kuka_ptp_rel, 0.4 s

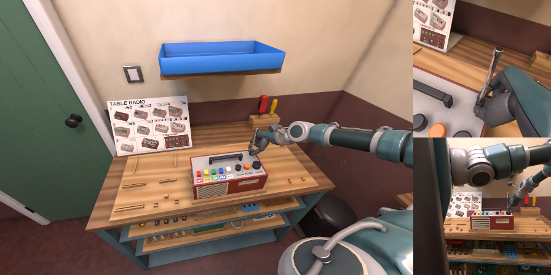R joints 46 105 -70 104 117 -23 10, 438 -463 156, 14 42 -90, 95 -32 0, 2, tips 14 34 124, 16 58 126, 6 44 66, -10 41 58, -22 40 53. Torso joints 725. Base. Head -31 40. Camera 126 -49 636, 66 -39 -64, -51 -86 0

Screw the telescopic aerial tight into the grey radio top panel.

PTP_REL {A1 -9.54, A2 3.34, A3 5.97, A4 7.14, A5 -39.99, A6 4.84, A7 51.71}
GRIP(0.0)
SET_middle({middle_x 0.0, middle_y 0.6, middle_z -1.6})
SET_ring({ring_x 0.1, ring_y 0.5, ring_z -0.9})
SET_little({little_x -0.2, little_y 0.6, little_z -1.0})
